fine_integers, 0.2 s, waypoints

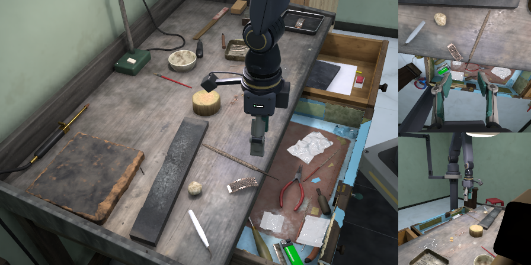R 391 113 840, 0 0 -100, 83 -56 0, 55. Camera -77 365 1373, 69 -20 -69, -34 -94 -8
39147,11319,84011,27710,14752,-66,5541

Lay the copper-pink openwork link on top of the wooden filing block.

38521,13511,81511,26594,16798,27,4550
